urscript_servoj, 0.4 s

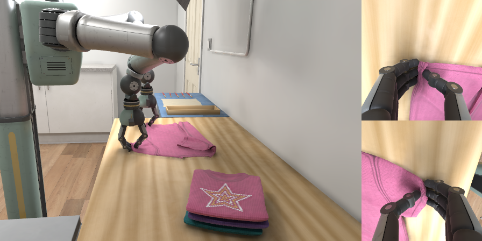R joints 86 42 -112 142 -77 -22 16, 294 -180 16, 2 0 -100, -99 14 -2, 8, tips 0 -11 141, 23 15 145, 0 14 145, -23 15 145. L joints 106 17 -129 117 -52 -2 -3, 415 89 16, 1 0 -100, 99 -13 1, 8, tips 0 11 141, 23 -15 145, 0 -15 145, -23 -15 145. Torso joints 712. Base. Camera 104 -1183 398, 34 90 -27, 94 -35 3
servoj([1.4926, 0.7356, -1.9477, 2.4697, -1.3428, -0.3887, 0.2749]) # right
rq_move(239) # right
set_thumb([0.000, -0.011, 0.141]) # right
set_index([0.023, 0.015, 0.145]) # right
set_middle([0.000, 0.014, 0.145]) # right
set_ring([-0.023, 0.015, 0.145]) # right
servoj([1.8450, 0.2952, -2.2600, 2.0466, -0.9157, -0.0360, -0.0528]) # left
rq_move(240) # left
set_thumb([0.000, 0.011, 0.141]) # left
set_index([0.023, -0.015, 0.145]) # left
set_middle([0.000, -0.015, 0.145]) # left
set_ring([-0.023, -0.015, 0.145]) # left
set_torso([0.712])
set_base([0.000, 0.000, 0.0000])

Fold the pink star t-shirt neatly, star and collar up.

servoj([1.4916, 0.7385, -1.9470, 2.4598, -1.3401, -0.3893, 0.2637]) # right
rq_move(255) # right
set_thumb([0.000, -0.008, 0.140]) # right
set_index([0.023, 0.012, 0.145]) # right
set_middle([0.000, 0.010, 0.145]) # right
set_ring([-0.023, 0.010, 0.145]) # right
servoj([1.8405, 0.2919, -2.2624, 2.0312, -0.9146, -0.0342, -0.0622]) # left
rq_move(255) # left
set_thumb([0.000, 0.005, 0.140]) # left
set_index([0.023, -0.010, 0.144]) # left
set_middle([0.000, -0.009, 0.144]) # left
set_ring([-0.023, -0.010, 0.144]) # left
